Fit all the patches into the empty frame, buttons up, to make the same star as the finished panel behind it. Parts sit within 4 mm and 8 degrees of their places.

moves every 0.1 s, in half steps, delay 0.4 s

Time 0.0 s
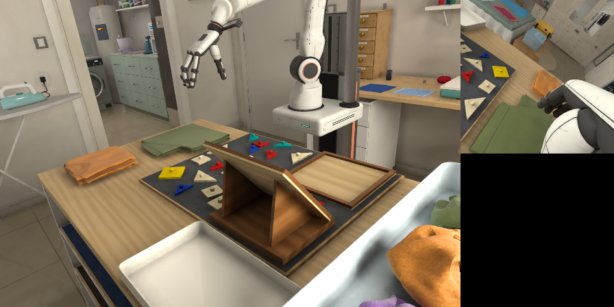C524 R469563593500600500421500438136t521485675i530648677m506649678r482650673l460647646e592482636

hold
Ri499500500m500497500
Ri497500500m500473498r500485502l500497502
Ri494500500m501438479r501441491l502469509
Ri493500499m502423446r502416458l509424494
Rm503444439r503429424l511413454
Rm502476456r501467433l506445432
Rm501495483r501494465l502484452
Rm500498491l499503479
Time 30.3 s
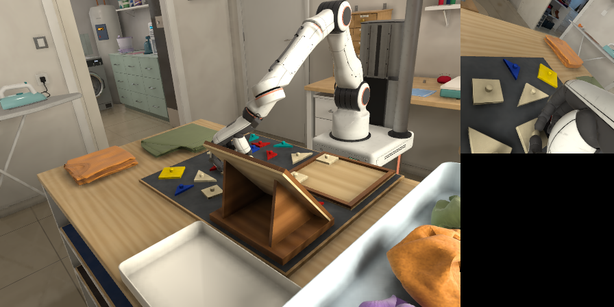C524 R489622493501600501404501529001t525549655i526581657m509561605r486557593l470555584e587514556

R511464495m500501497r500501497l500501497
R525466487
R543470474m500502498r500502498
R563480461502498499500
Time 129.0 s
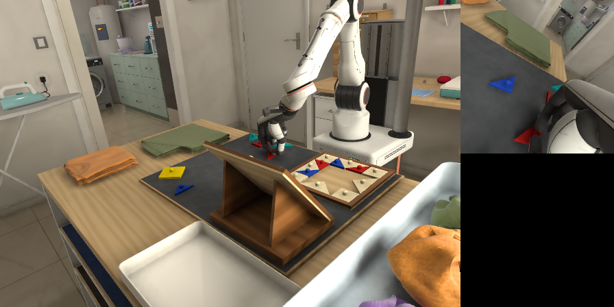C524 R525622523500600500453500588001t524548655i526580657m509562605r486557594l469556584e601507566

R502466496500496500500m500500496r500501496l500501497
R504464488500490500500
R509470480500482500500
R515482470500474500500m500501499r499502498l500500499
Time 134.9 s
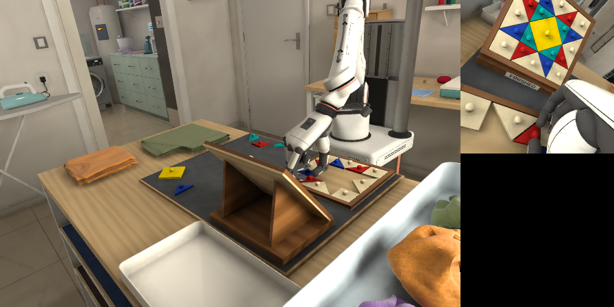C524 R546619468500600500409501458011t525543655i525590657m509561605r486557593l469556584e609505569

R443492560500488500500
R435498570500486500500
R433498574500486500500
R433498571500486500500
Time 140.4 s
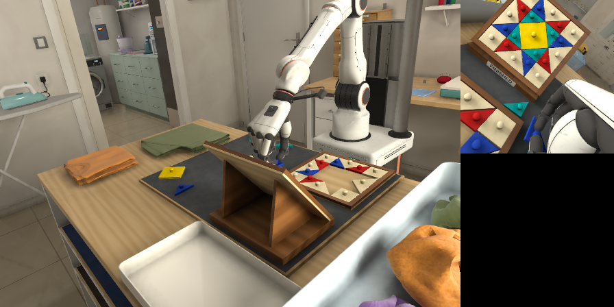C524 R526613480500600501430501428001t524549654i526580657m509563595r486559584l470558576e608504577

R585500439499502498500
R573504451499502498500
R557508463499502498500
R538512477
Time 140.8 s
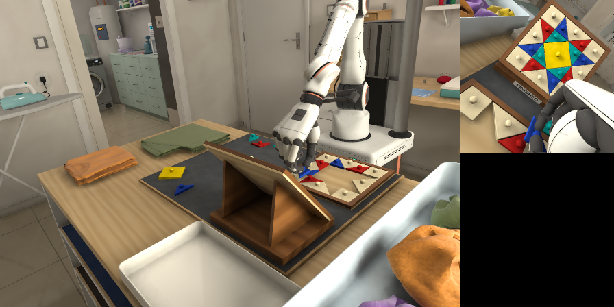C524 R543613465500600501429500430001t524549654i526580657m509563595r486559584l470558576e609504574

R522510489
R510504497
hold
hold
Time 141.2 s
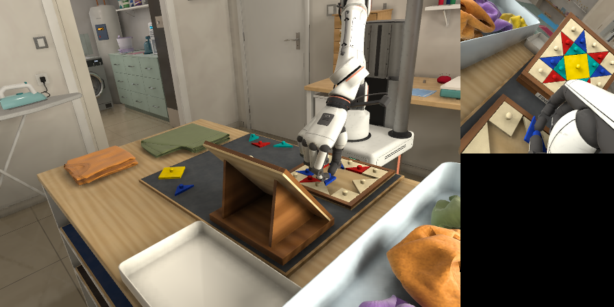C524 R558614455500600501428501431001t524549654i526580657m509563595r486559584l470558576e610505569

hold
hold
hold
R496498505
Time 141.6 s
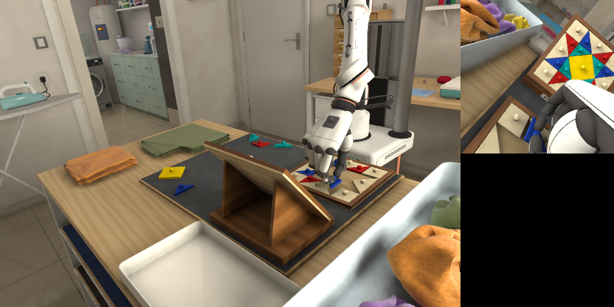C524 R560615453500600501428501431001t524549654i526580657m509563595r486559584l470558576e610505567

hold
hold
hold
R499508503498502501500
R501518502
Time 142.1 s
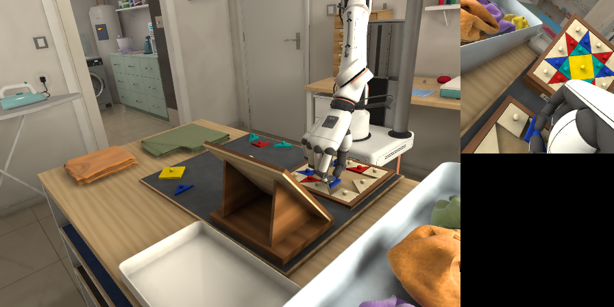C524 R559615454500600501428501431001t524549654i526580657m509563595r486559584l470558576e610505568

R501522502500502500500
R500520500
R498514497
R496508493
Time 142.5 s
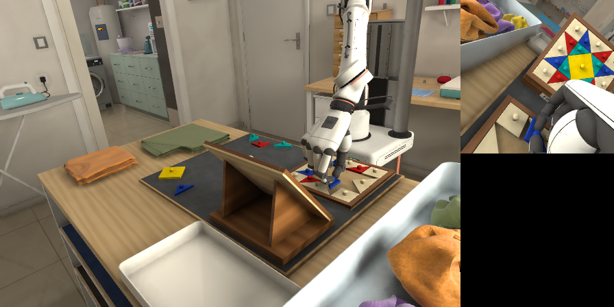C524 R559616454500600500427500431001t524549654i526580657m509563595r486559584l470558576e610505568

R495502496
hold
hold
hold
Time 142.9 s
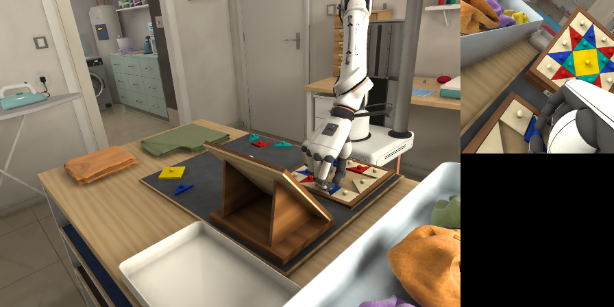C524 R559621453500600501427501432001t524549654i526580657m509563595r486559584l470558576e609506565

Rt500501500i500499500
R501498502t500499500i500501500
Rt500498500
R499498503t500498500i500502500
Rt500497500i499503500
Rt500495500i499508500m500500502r500499502l500500501
Rt500496500i499509500m500498505r500499503l500499502
Rt500498500m500498506r500500505l500500504
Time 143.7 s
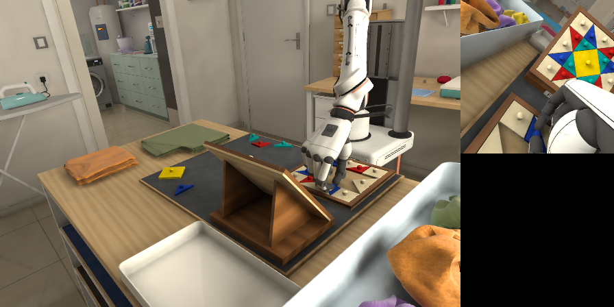C524 R559621452500600501427500432003t524548654i526581657m509563595r486559584l470558576e609506564

Ri499502500m500500507r500501505l500500504
R501496502m500501506r500501504l500500504
R501490502i500499500m500500503r500500503
R499480503m500500502r500499502l501500502
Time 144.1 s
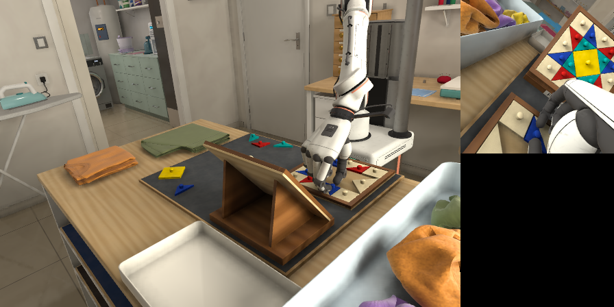C524 R559621452500600501427500432011t524543654i525589656m509561598r486558586l469557578e609506564

R496470505r500499502l501499501
R489464509r500499502l501499501
R474468518l501499501
R455476530r500499501l501499501
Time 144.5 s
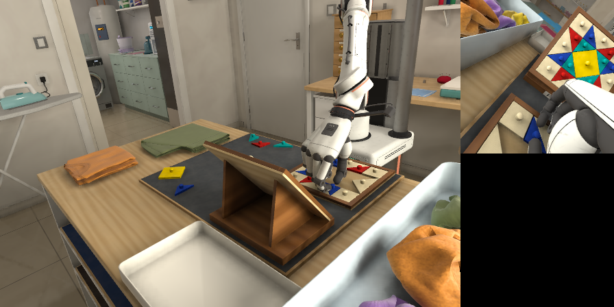C524 R559620452500600501427500432011t524543654i525590656m509561604r486559591l469557582e609506564

R436488541
R417494548
R406496550
R407498547
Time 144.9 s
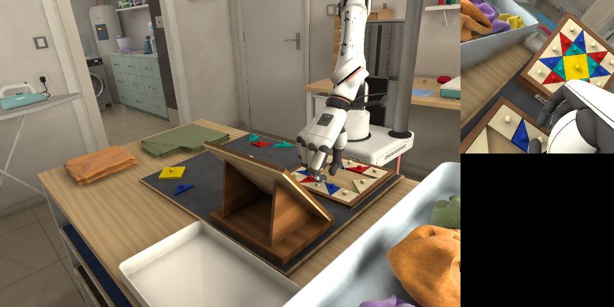C524 R555613455500600500427500432011t524543654i525590656m509561605r486558593l470556584e610505568

R407498543
R405498539
R403500536
R399500531
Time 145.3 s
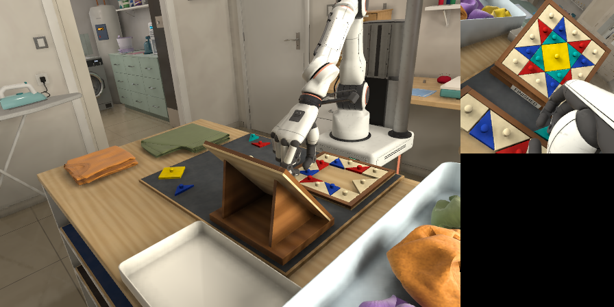C524 R537612465501600500427501432011t524543654i525590656m509561605r486557594l470555584e607505571

R399498526
R399498522
R401498518
R398498513
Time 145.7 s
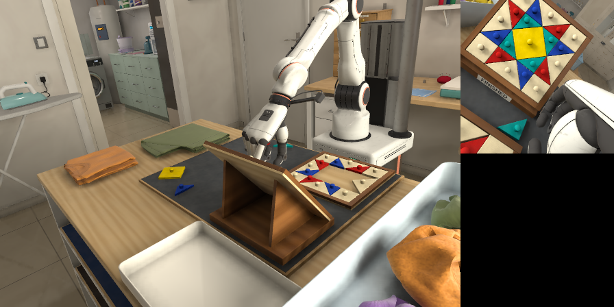C524 R517612472501600500427501432011t524543654i525590656m509561605r486557594l470555584e602506569

R398498509
R400498505
R400498500499500503500
R399496496
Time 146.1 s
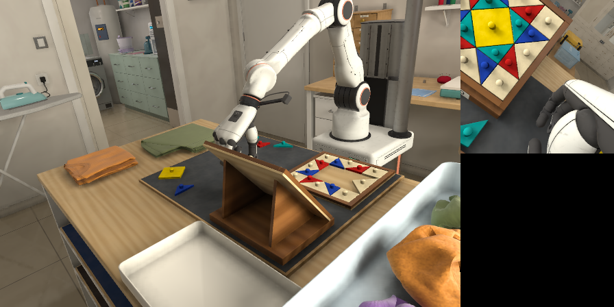C524 R494612477501600501427501432011t524543654i525590656m509561605r486557594l470555584e591510565

R399498491
R403500487
R419510486
R434520488
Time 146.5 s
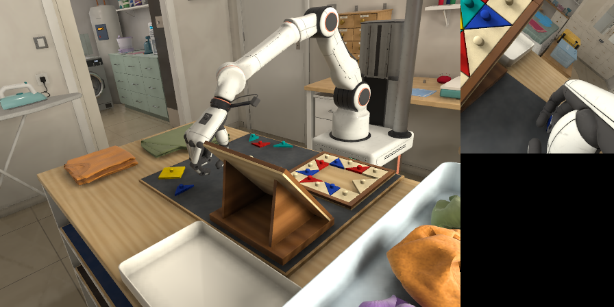C524 R472612477501600501427502431011t524543654i525590656m509561605r486557594l470555584e577517559

R460524492
R478522495
R492512495
hold
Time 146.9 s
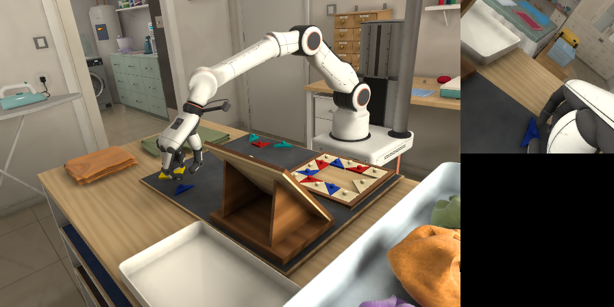C524 R452614475502600501427502431011t524543654i525590656m509561605r486557594l470555584e561530553

hold
hold
hold
hold
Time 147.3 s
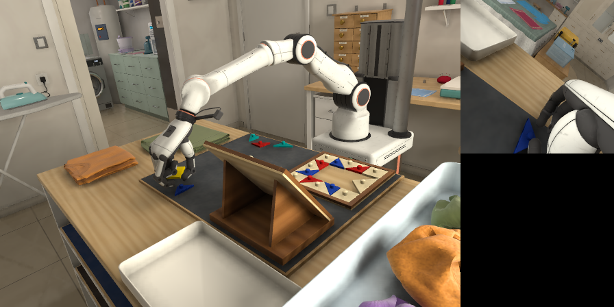C524 R448618474501600501427501432011t524543654i525590656m509561605r486557594l470555584e556536551

R503496501
hold
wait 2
R503508501t500502500i500497500
R504516500t500505500i500495500
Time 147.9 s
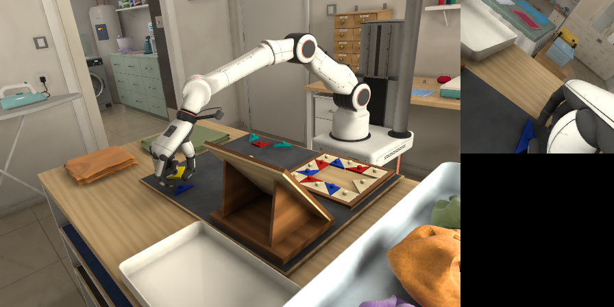C524 R448618474500600501427501432011t524543654i525590656m509561605r486557594l470555584e557536551

R504520500
R503514501i500495500
R501508502t500502500i500495500
Rt500502500i500495500
Rt500498500i500495500
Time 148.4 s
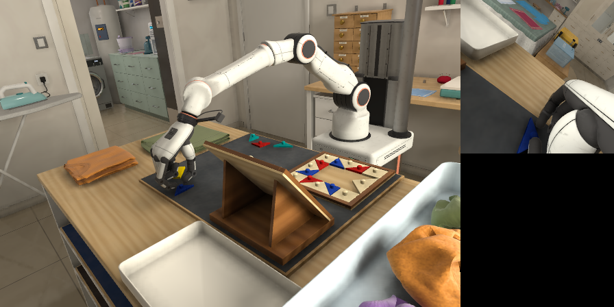C524 R448620473500600501427501432006t524546654i525587657m509561605r486557594l470555584e557536551

Ri501495500
Rt500501500i500499500
Rt501504499i501498498m500501498r500500498l500501498
Ri500499498m500500495r500500496l501500496
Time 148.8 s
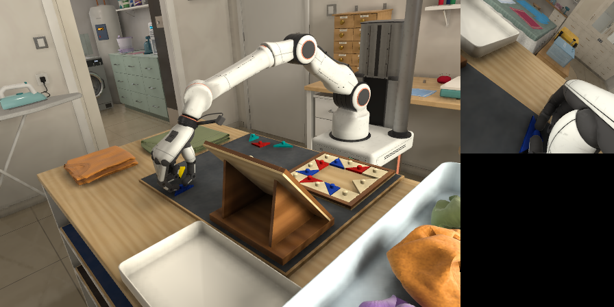C524 R448622473500600501427501432001t524549655i526582657m509561605r486557594l470555584e556536551

Rt500504499i500497499r500500496
R501492502i500497499m500500495r500500496l501501496
R501484502m500500495r500500496l500501497
R504474502r500501496l500501497
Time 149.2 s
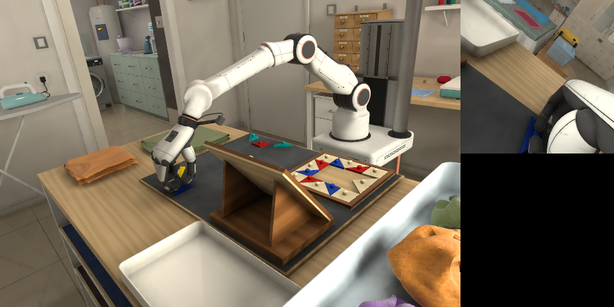C524 R448622473500600501427501432001t524548654i526580656m509562604r486557592l470556583e556536551

R511466503m500501497r500501497l500501497
R525464503500504500500
R544466506499508498500m500501498r499502498
R569472509500512500500
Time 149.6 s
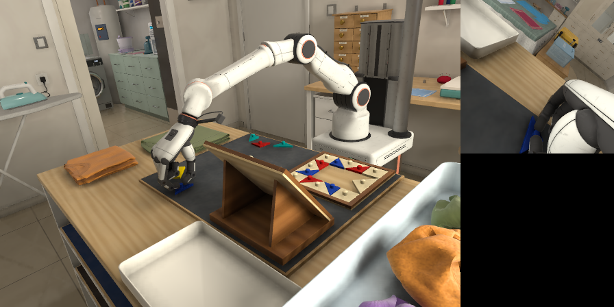C524 R448620473500600501427501432000t524549655i526580657m510562597r486557587l470556578e557536551

R592486512500516500500
R609496511502520499500
R613500508502520499500
R610500508502518499500
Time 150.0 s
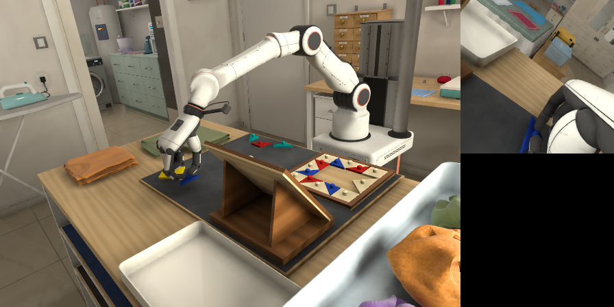C524 R455613474500600500424500435001t524549655i526580657m510563594r486559584l470557576e562530553

R614500506503520498500
R613498504503520498500
R613500501502520499500
R611500502502520499500
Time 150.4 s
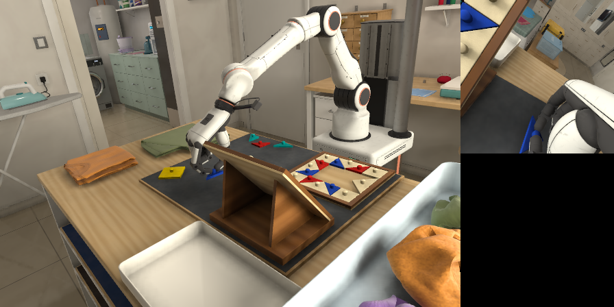C524 R478613476500600499416499446001t524549655i526580657m510563594r486559584l469558576e579516558

R612500500502520496500
R610498496502520496500
R612500495502520496500
R612500495503520498500
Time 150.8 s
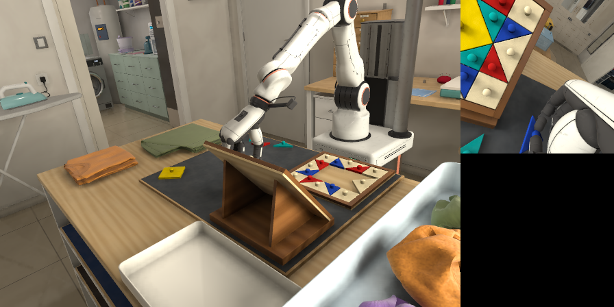C524 R502613476499600499408499460001t524549655i526580657m510563594r486559584l469558576e594509564

R612500492503520498500
R612500488501520497500
R611500486501518497500
R609500487502518496500
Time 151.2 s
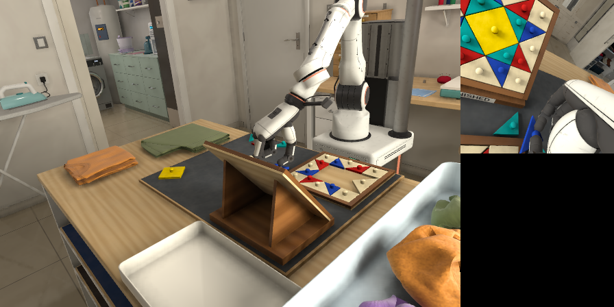C524 R525612475499600499403499474001t524549655i526580657m510563594r486559584l469558576e605505569

R608500485502520496500
R611500482502520496500
R611500479502520496500
R601502481502518496500
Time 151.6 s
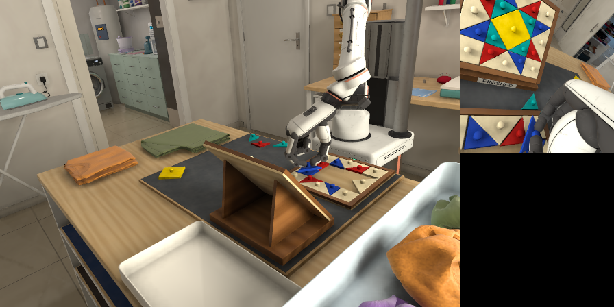C524 R549612473499600499401498488001t524549655i526580657m510563594r486559584l469558576e611504571

R582506485501514497500
R557512489501510497500
R537512491501506495500
R518508496
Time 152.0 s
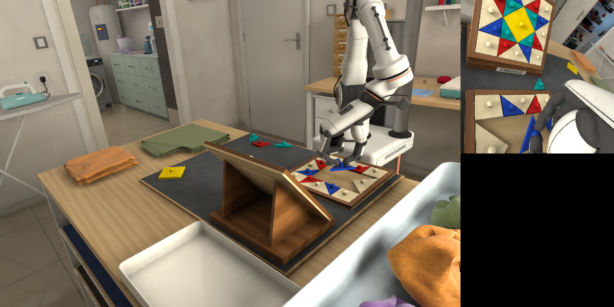C524 R572612468499600500400499504001t524549655i526580657m510563594r486559584l469558576e614505567

hold
hold
hold
hold
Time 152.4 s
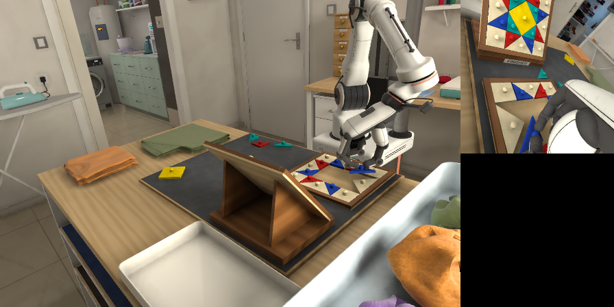C524 R583615466500600500401500510001t524549655i526580657m510563594r486559584l469558576e617506562

R499500503
hold
R498500501
R498500501
hold
R499498503
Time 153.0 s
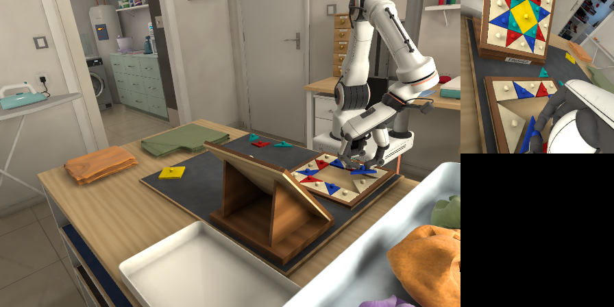C524 R584615466501600500401501510001t524549655i526580657m510563594r486559584l469558576e617507561

R499500503
R499508503498502501500
R501518502498504501500
R501520502
R501520502500502500500
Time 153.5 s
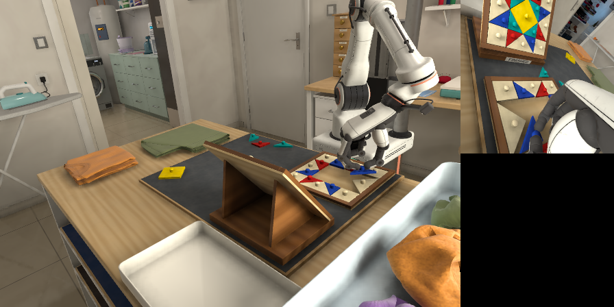C524 R584615466501600500401501510001t524549655i526580657m510563594r486559584l469558576e616507561

R504514500
R509508499
R507502500
R503500501
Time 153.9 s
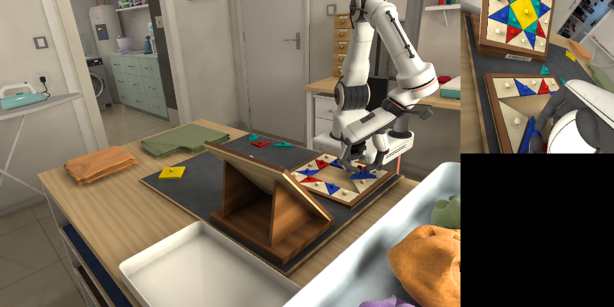C524 R584619466500600500401500512001t524549655i526580657m510563594r486559584l469558576e617507559

hold
hold
Rt500502499i500499500
Rt501500500i500499500
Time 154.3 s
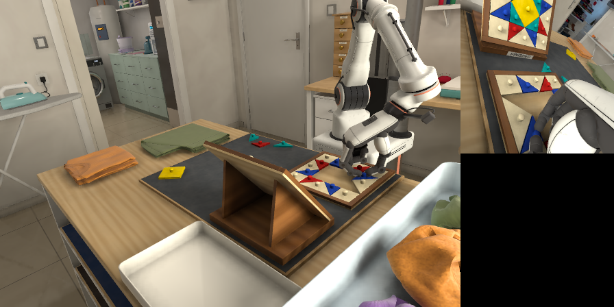C524 R585621465500600500401500513001t524549654i526579657m510563594r486559584l469558576e617508558

Rt500499500i500501500
Rt500498500i500502500
Rt500497500i500503500
Rt500497500i499503500
Rt500495500i498510500m500500503r500499503l500499502
Rt500497500i498511500m499499507l500498506
Ri499510500m499499507
Rm499499507r500500503l501499505
R499494503m500500503r500500503
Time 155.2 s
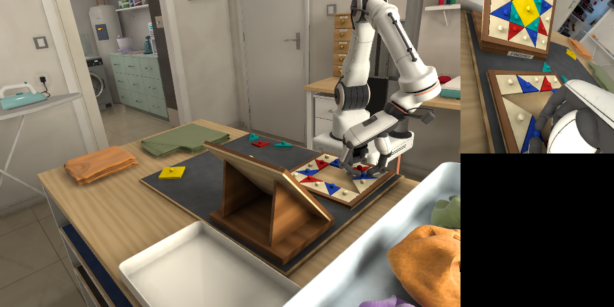C524 R585621465500600500401500512006t524546654i526583656m510563594r486559584l469557576e617508558

R499484503m500500503r500500503l501500503
R497474502500498500500i500498501m500500502r500500503
R494466506i500496500r500500503
R483466515500494500500i500496500
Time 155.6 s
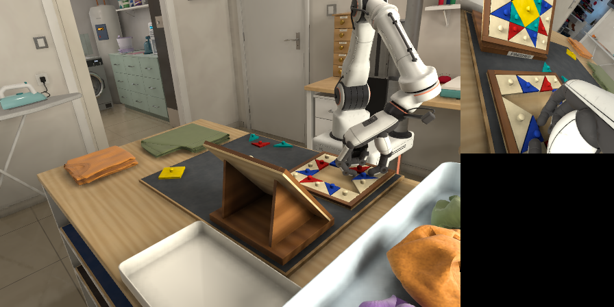C524 R585621465500600500401500512013t524543654i524593656m509561603r486558588l469555582e617508558

R467472527500488500500r500499502
R446482542500482500500
R429492557500476500500
R421498570500472500500m500501501
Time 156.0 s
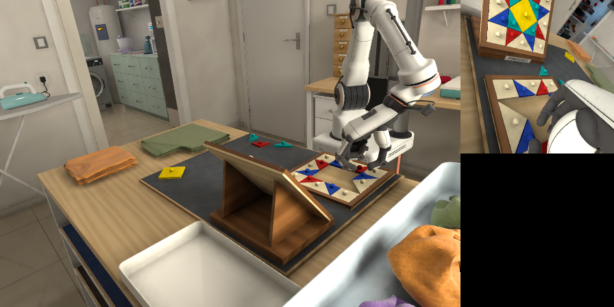C524 R584615466500600500401500511012t524543654i524592657m509561605r486558592l470555585e617507560

R420498572498472501500
R423498573499472503500
R422498576499470503500
R422498580499470503500
